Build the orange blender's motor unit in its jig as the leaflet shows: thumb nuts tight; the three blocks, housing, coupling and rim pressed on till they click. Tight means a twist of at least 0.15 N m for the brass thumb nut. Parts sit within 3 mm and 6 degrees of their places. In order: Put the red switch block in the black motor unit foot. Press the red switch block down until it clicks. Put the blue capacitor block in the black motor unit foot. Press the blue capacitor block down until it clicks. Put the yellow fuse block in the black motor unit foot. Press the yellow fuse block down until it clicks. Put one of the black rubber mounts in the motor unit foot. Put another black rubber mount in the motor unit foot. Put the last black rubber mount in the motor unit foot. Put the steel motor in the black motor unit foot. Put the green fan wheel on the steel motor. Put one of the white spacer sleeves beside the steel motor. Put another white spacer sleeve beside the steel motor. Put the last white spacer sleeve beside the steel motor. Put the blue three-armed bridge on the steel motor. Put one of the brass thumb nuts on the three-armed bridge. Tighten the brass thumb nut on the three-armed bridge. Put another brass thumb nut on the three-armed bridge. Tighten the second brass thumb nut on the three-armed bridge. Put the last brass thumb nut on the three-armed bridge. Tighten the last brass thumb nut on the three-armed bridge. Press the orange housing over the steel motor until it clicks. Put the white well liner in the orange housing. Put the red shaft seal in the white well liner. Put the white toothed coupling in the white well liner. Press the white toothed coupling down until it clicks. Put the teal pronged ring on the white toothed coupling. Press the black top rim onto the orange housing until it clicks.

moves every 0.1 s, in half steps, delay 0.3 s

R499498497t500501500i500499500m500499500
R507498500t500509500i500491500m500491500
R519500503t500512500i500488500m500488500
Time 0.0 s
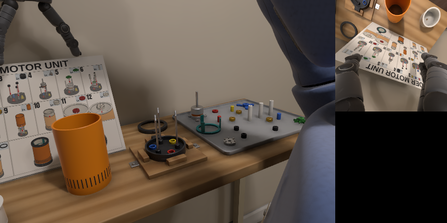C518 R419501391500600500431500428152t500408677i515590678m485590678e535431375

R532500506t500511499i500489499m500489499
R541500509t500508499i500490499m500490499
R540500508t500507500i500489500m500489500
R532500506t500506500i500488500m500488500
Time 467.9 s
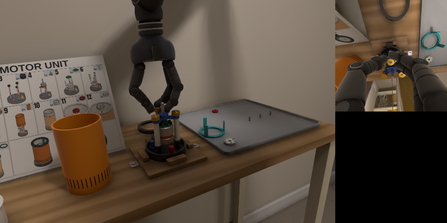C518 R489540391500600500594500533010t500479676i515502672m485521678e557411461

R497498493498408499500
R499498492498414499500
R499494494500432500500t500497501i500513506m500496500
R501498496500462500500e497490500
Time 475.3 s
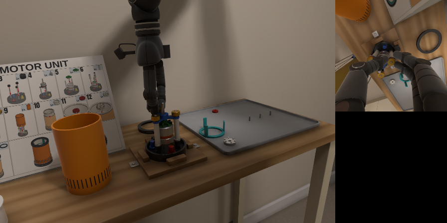C518 R488539389500600500510500600009t500483676i515511676m485518678e552404459

R508496503502596501500m500481493
R509496501500596500500t500518492i500499500m500482493
R509498501501596498500t500514494i500501501m500484495
R510498497501590498500t500511495i500504501m500487495
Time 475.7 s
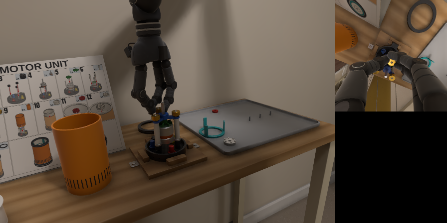C518 R488540390500600500563500578002t500485675i515500672m485518677e555407460

R510498497500580500500t500508497i500504502m500490497e512512504
R506498495500554500500t500504499i500501500m500496499
R505498494501524498500t500500499i500498499m500501500
R502498494501498498500t500499499i500499499m500502500
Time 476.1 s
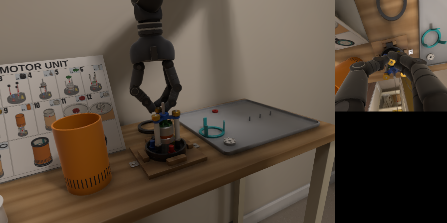C518 R489539391500600500600500510003t500484676i515501673m485518678e559413462

R500500493500478500500t500498499i500502500m500504500
R499498494500448500500
R496498495500420500500i500502500
R495498494500408500500m500500499
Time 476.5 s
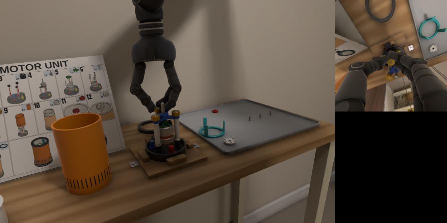C518 R490539391500600500600500497007t500481676i515501672m485519678e559413462

R495498494500406500500m500497500e490476497
R495496494498406499500t500501500e488472496
R496496492498406499500e491478496
R497500493500408500500e494482498
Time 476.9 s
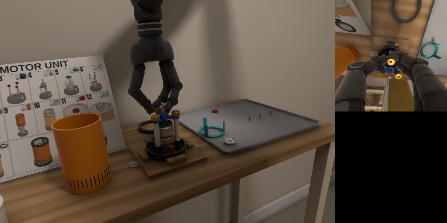C518 R489540390500600500584500555010t500480676i515503673m485522678e557411461

R499498492500414500500
R497494493500426500500t500498501i500512506m500496500
R502500494500456500500t500507498i500505504m500493498
R500496497t500519492i500493498m500484494
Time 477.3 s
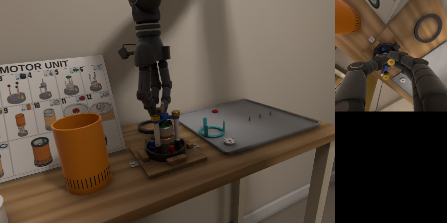C518 R488539389500600500527500596009t500480676i515503672m485520678e553405459

R500498497500508500500t500529485i500481490m500477489
R500498500500530500500t500521490i500487494m500482492
R500496503500562500500t500517493i500496499m500482493
R502496504500588500500t500516493m500481492
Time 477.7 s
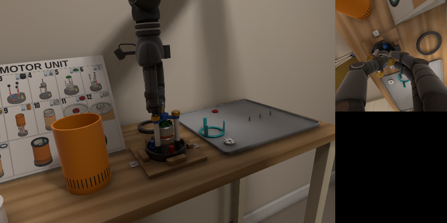C518 R488540389500600500501500600005t500483675i515504674m485517678e552403459

R504496505502596501500t500515494m500481493e519518508
R505498504502594501500t500512495i500502501m500485495
R507498500500594500500t500510496i500503501m500487495
R507498500500594500500t500508497i500505502m500489496
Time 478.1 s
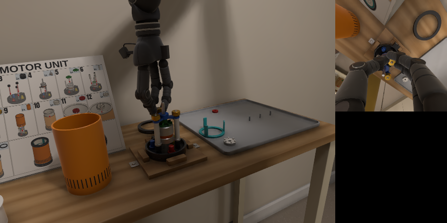C518 R488540390500600500550500587001t500485675i515498672m485518678e554407460

R508498499501592498500t500507497i500505502
R510498497501586498500i500504502
R505498496502566501500t500504498i500500501m500495498
R504498495502536501500t500501500i500497499m500501500e502498501
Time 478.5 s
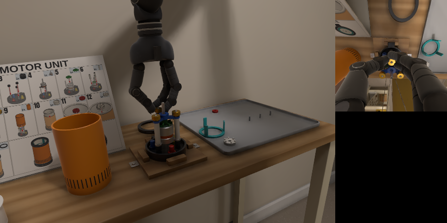C518 R489540390500600500595500532004t500484676i515501673m485518678e558411461

R504498495501506498500t500500499i500499498m500502500
R500498493501486498500t500499500i500501499m500503500
R497498493500460500500t500499500i500503500
R497498493498428499500m500503500
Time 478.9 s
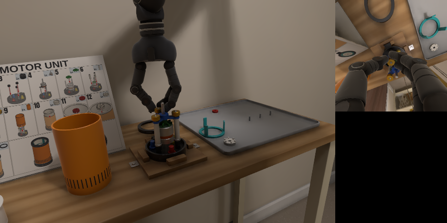C518 R490540391499600500600501492006t500482676i515503674m485518678e560414462

R495498494498410499500t500499499
R495498494500406500500m500499500e491478499
R496496495500406500500e490472497
R495496494500406500500t500501500
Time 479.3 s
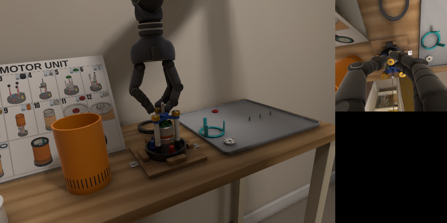C518 R489540391500600500597500523011t500479676i515504673m485521678e558412461

R496500492500406500500i500502500
R496498492499410502500e492482497
R497496493499418502500
R499496494500444500500t500501500i500506501
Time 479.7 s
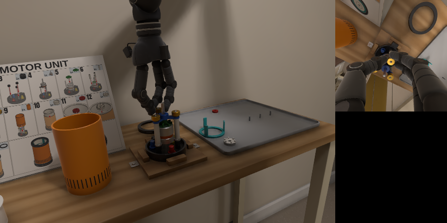C518 R488540390500600501550499587011t500479675i515504674m485520678e554407460

R501498496500474500500i500508502
R500496497500492500500t500500501i500510503
Rt500499501i500508503
hold
